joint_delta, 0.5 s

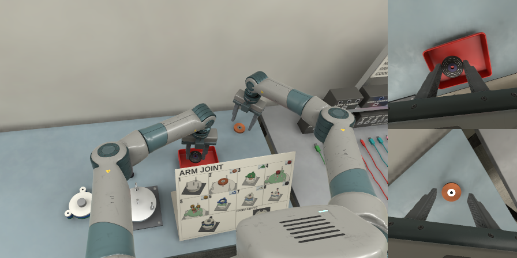R joints 75 36 -92 58 -95 75 -106, 740 -365 46, 0 0 -100, -77 -63 0, 77. L joints 72 1 -89 73 -108 86 57, 613 -101 65, 0 0 -100, -27 -96 0, 53. Torso joints 800. Base. Camera 59 170 1079, 54 -24 -80, -29 -95 9

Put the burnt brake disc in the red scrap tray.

R500500500501500500500500 L467491481461477463481490 B500500500
